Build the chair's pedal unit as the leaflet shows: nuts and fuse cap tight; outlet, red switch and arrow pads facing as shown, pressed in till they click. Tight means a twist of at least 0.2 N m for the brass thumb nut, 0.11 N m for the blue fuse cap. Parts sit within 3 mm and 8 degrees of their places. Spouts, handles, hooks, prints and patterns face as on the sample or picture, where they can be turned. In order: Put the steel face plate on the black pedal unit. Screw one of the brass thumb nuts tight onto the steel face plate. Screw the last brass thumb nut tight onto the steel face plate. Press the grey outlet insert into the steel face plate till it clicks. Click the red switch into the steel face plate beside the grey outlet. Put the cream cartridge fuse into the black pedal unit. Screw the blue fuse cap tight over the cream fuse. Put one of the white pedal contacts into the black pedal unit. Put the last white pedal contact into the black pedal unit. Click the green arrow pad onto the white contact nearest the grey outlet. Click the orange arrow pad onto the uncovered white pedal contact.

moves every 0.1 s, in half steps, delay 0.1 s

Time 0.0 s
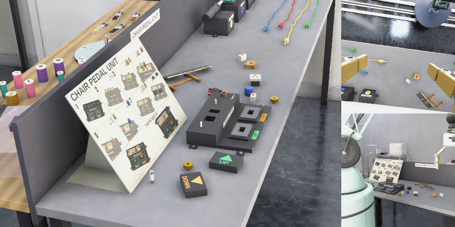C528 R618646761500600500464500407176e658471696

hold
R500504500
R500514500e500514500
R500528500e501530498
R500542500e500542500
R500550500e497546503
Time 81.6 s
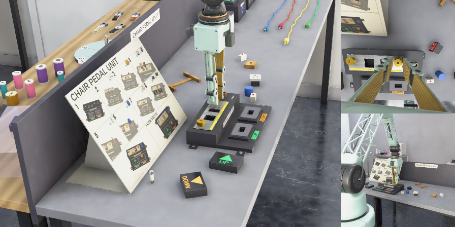C528 R523698645500600500548500588025e596520635

R500500500500564500500
R500500500500576500500
R500500500500580500500
R500500500500582500500
R500500500500582500500
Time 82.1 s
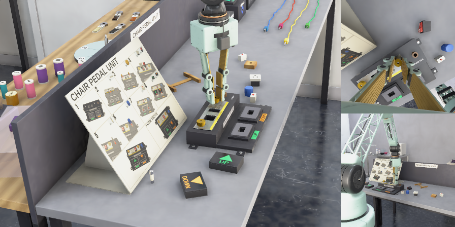C528 R523698645500600500595500532022e596520635

R500500500500580500500
R500500500500580500500
R500500500500580500500
R500500500500580500500
R500500500500582500500
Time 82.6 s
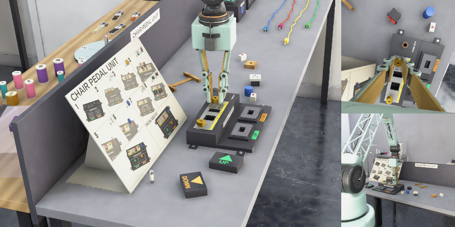C528 R523698645500600500593500465022e596520635

R500500500500582500500
R498500499500580500500
R498500499500580500500
R499500502500580500500
R499500502500582500500
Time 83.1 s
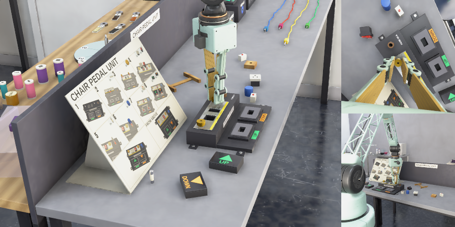C528 R523698645500600500542500409022e596520635

R499500502500582500500
R497500500500580500500
R497500500500580500500
R499500502500582500500
R499500502500582500500
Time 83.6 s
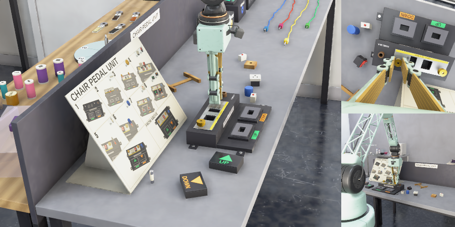C528 R523698645500600500459500409022e596520635

R499500502500580500500
R499500502500580500500
R499500502500580500500
R499500502500582500500
R499500502500582500500
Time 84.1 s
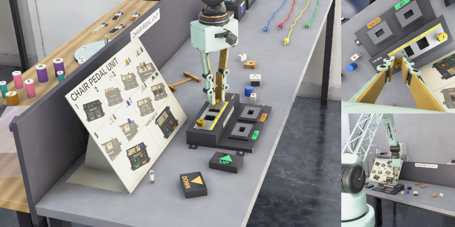C528 R523698645500600500407500464022e596520635

R499500502500580500500
R499500502500580500500
R499500502500580500500
R499500502500582500500
R499500502500582500500
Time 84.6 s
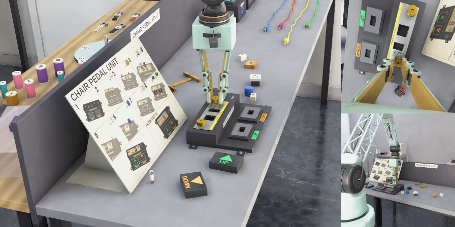C528 R523698645500600500408500539022e596520635

R500500503500580500500
R500500503500580500500
R500500503500580500500
R500500500500582500500
R500500500500576500500
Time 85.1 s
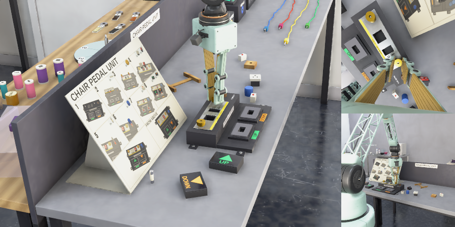C528 R523698645499600500455500589022e596520635

R502500501500546500500
R502500501500516500500
hold
hold
R500500500500496500510
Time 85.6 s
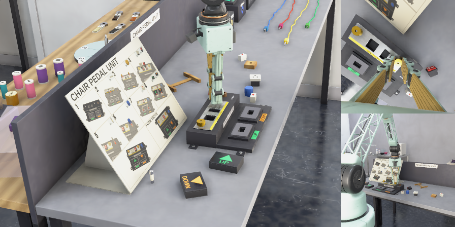C528 R523698645499600500483500598022e596520635

R500500500500490500500
R502500501500472500500
R502500501500454500500
R500500500500438500500
R500500500500426500500
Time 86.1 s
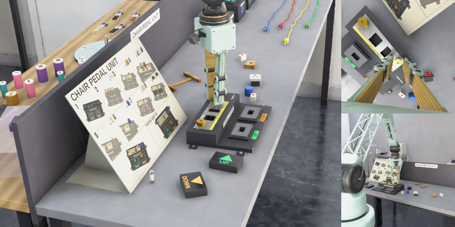C528 R523698645499600500452500587032e596520635

R500500500500422500500
R500500500500422500500
R500500500500422500500
R500500500500420500500
R500500500500418500500
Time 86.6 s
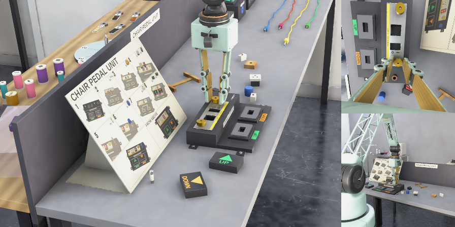C528 R523698645499600500405499530032e596520635

R500500500500420500500
R500500500500420500500
R500500500500418500500
R500500500500418500500
R500500500500418500500
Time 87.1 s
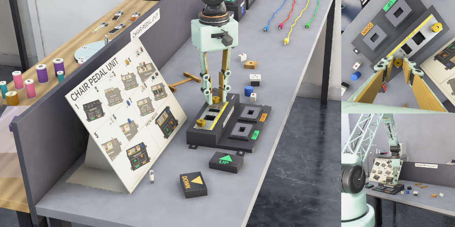C528 R523698645500600499411499455032e596520636

R500500500500418500500
R500500500500420500500
R500500500500420500500
R500500500500420500500
R500500500502418501500
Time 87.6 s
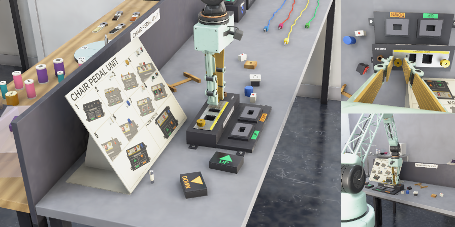C528 R523698645500600499468499405032e596521636

R500500500502418501500
R500500500500420500500
R499500502501420498500
R500500500500418500500
R500500500500418500500
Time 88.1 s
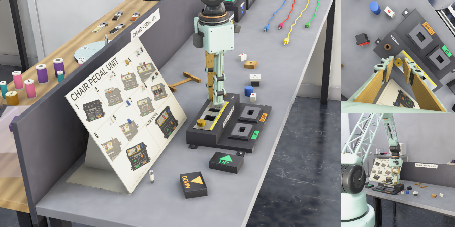C528 R523698645500600500537500407032e595521635

R500500500500418500500
R498500499500420500500
R500500500500420500500
R500500500500420500500
R500500500500418500500
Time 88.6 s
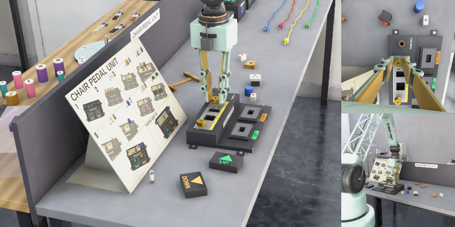C528 R523698645500600500592500460032e595521635

R500500500500418500500
R500500500500418500500
R500500500500420500500
R500500500500420500500
R500500500500420500500
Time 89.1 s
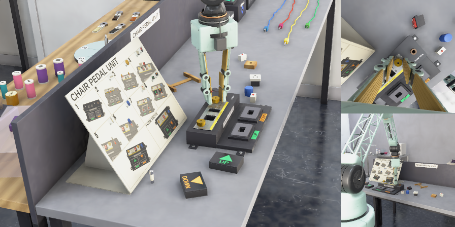C528 R523698645500600500593500536032e595521635

R500500500500420500500
R500500500500426500500
R500500500500452500500
hold
R500500500500498500500
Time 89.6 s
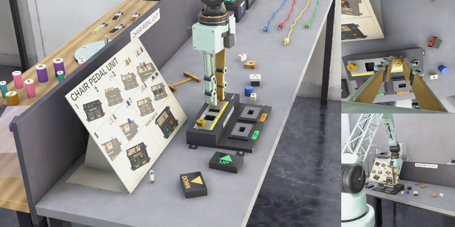C528 R523698645500600500557500582032e596520635

hold
R500500500500502500468
R500500500500504500500
R500500500500508500500
R500500500500524500500
R500500500499542502500
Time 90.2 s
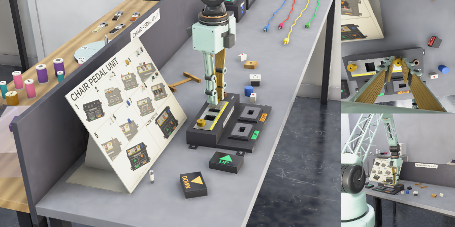C528 R523698645500600500561500579022e595520635

R500500500500560500500
R500500500500574500500
R500500500500580500500
R500500500500580500500
R500500500500580500500
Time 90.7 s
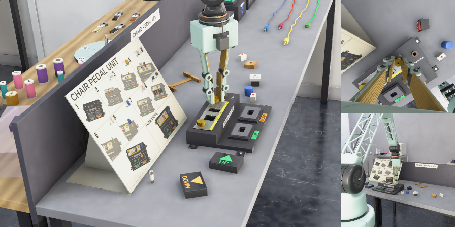C528 R523698645500600500594500535022e595521635

R500500500500580500500
R500500500500582500500
R500500500500582500500
R500500500500580500500
R500500500500582500500
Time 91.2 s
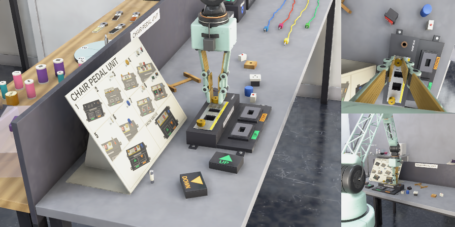C528 R523698645500600500591500459022e595521635

R500500500500582500500
R500500500500580500500
R500500500500582500500
R500500500500582500500
R500500500500582500500
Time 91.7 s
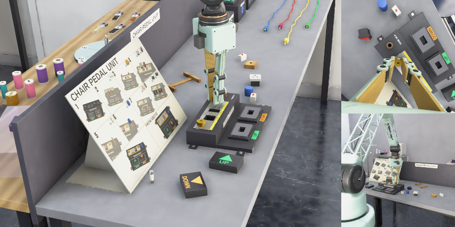C528 R523698645500600500536500407022e595521635

R500500500500580500500
R500500500500580500500
R500500500500582500500
R500500500500582500500
R500500500500580500500
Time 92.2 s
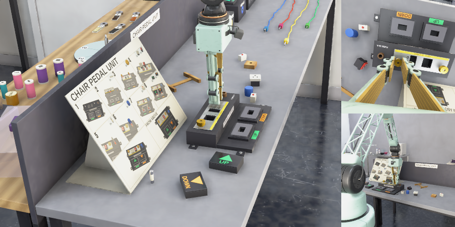C528 R523698645500600500460500408022e595521635

R500500500500582500500
R500500500500582500500
R499500502500582500500
R499500502500580500500
R500500500500580500500
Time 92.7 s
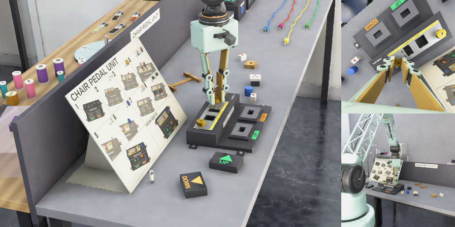C528 R523698645500600500407500463022e596521635

R500500500500582500500
R500500500500582500500
R500500500500578500500
R500500500500578500500
R500500500500578500500
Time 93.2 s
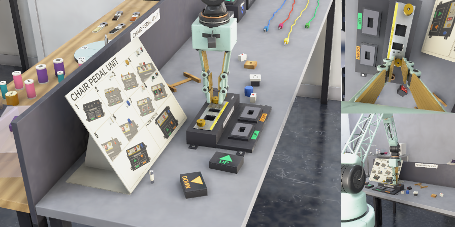C528 R523698645499600500411500545022e596520635

R500500500500578500500
R500500500500578500500
R500500500500578500500
R500500500500578500500
R500500500500554500500
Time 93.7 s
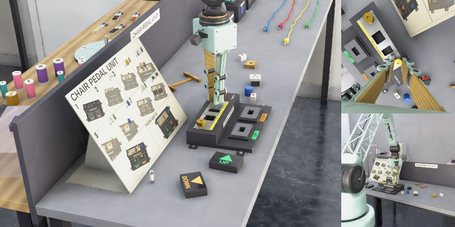C528 R523698645499600500465500594022e596520635

R500500500500522500500
hold
hold
R500500500500498500510
R500500500500492500500
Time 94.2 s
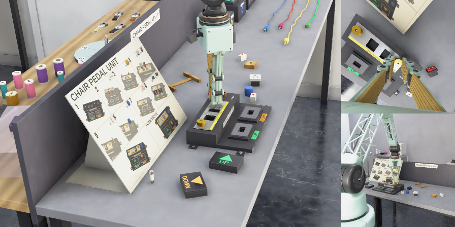C528 R523698645499600500482500598022e596520635

R500500500500474500500
R500500500500454500500
R500500500500436500500
R500500500500426500500
R502500501500422500500
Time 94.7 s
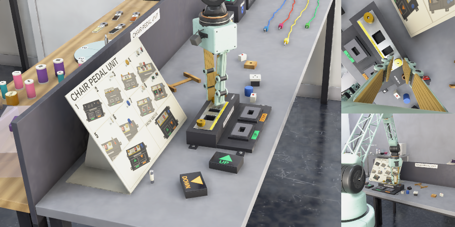C528 R523698645499600500439500579032e596520635

R502500501500422500500
R500500500500422500500
R500500500500422500500
R500500500500420500500
R500500500500418500500
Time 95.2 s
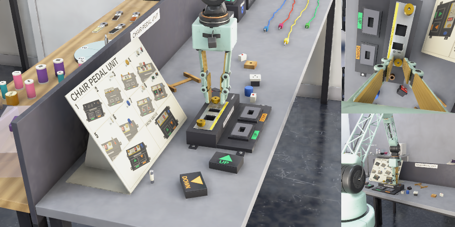C528 R523698645499600500403499523032e596520635

R500500500500418500500
R500500500500420500500
R500500500500420500500
R500500500500418500500
R499500502500418500500
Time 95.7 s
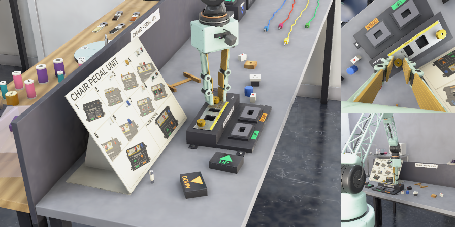C528 R523698645500600499415499448032e596520636

R499500502500418500500
R500500500500420500500
R500500500500420500500
R500500500502418501500
R500500500502418501500
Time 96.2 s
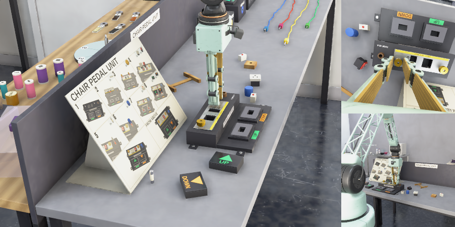C528 R523698645500600499476499403032e595521636

R501500498500420500500
R500500500500420500500
R500500500500418500500
R500498500500418500500
R500500500500420500500
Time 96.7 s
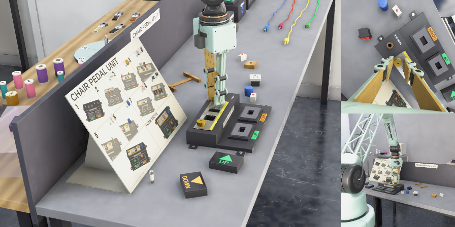C528 R523698645500600500551500414032e595521635

R500500500500420500500
R500500500500420500500
R500500500502418501500
R500500500502418501500
R500500500500420500500
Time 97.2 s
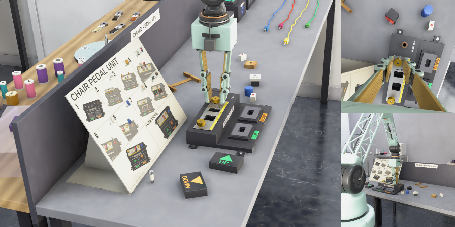C528 R523698645500600500597501475032e596520635

R500500500500420500500
R500500500500420500500
R500500500500422500500
R500500500500422500500
R500500500500422500500
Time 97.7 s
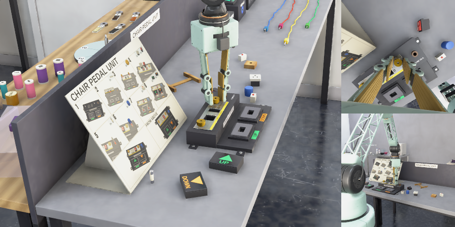C528 R523698645500600500587500549032e596520635

R500500500500424500500
R500500500500448500500
R500500500
hold
hold
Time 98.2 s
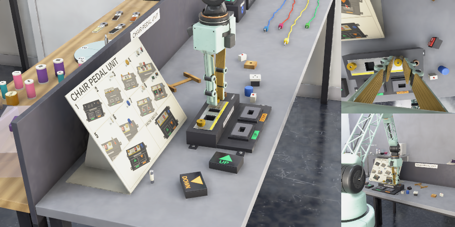C528 R523698645499600500556500583032e596520635

R500500500500500500468
hold
R500500500
hold
hold
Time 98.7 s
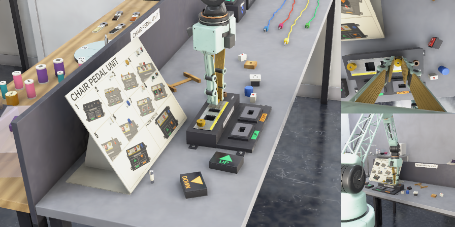C528 R523698645499600500556500583022e596520635

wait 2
R500500500500502500500
R500500500500508500500
R500500500500524500500
R500500500500542500500
R500500500500558500500
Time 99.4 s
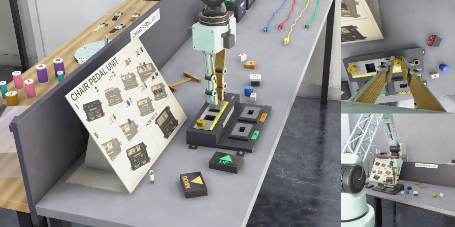C528 R523698645499600500563500577022e596520635

R500500500500570500500
R500500500500578500500
R500500500500580500500
R500500500500578500500
R500500500500578500500
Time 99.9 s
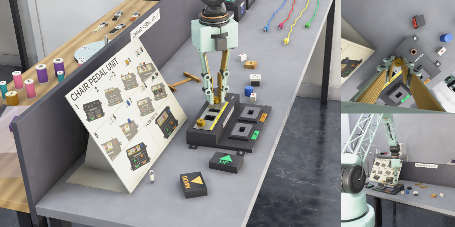C528 R523698645500600500598500522022e595521635

R500500500500580500500
R500500500500582500500
R500500500500582500500
R500500500500580500500
R500500500500580500500
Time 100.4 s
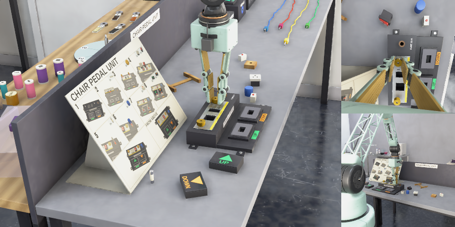C528 R523698645500600500585500448022e595521635

R500500500500582500500
R500500500500582500500
R500500500500582500500
R500500500500582500500
R500500500500582500500
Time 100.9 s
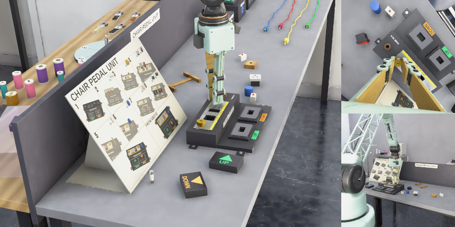C528 R523698645500600500516500401022e595521635

R500500500500580500500
R500500500500580500500
R500500500500582500500
R499500502500582500500
R499500502500582500500
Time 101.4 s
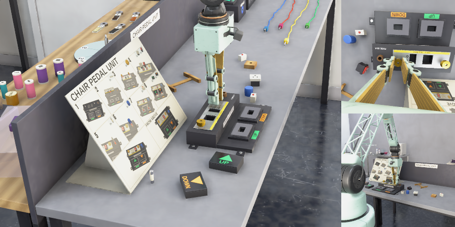C528 R523698645500600500449500414022e595521635

R500500500500582500500
R500500500500582500500
R500500500500582500500
R499500502500582500500
R499500502500580500500
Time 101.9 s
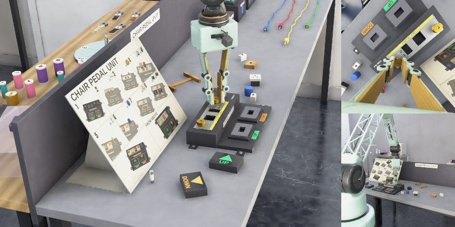C528 R523698645500600500403500476022e595521635

R500500500500578500500
R500500500500576500500
R500500500500572500500
R502500501500562500500
R502500501500550500500
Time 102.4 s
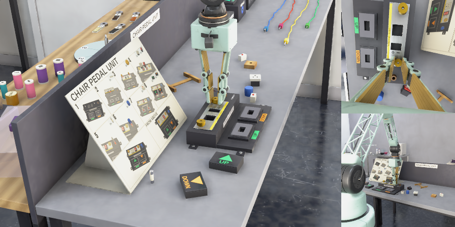C528 R523698645500600500411500546022e595521635

R500500500500538500500
R500500500500524500500
hold
hold
R500500500500504500529
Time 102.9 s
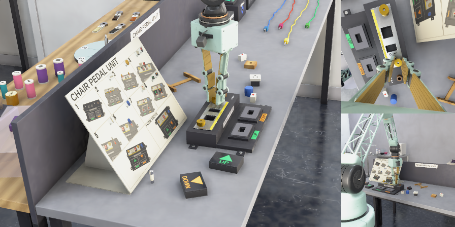C528 R523698645500600500427500568022e595521635

hold
hold
hold
hold
hold
hold
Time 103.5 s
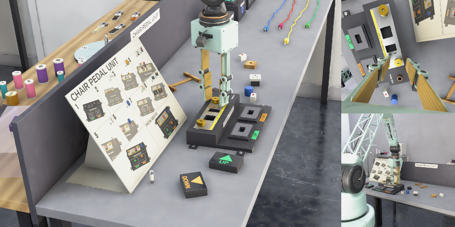C528 R523698645500600500428500569052e595521635

R500498500
R500496500
R500482500
R502468504500496500500
R513464519500478500500
R526472537500458500500
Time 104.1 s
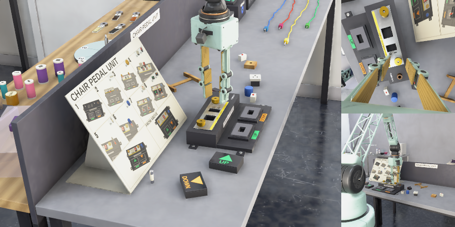C528 R523694645499600500427500569052e598518635

R536486550500442500500
R542494555500434500500
R544502560501430498500
R544502560501430498500
R542500558501430498500
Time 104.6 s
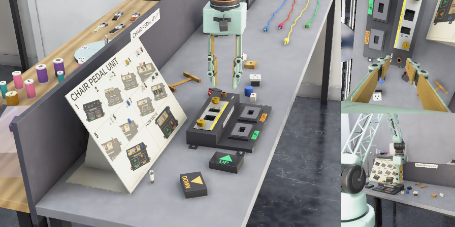C528 R533691658499600499402499521052e605514643

R542498558501432498500
R541500557504432498500
R541500557504432498500
R542502555501432498500
R541506557501434498500
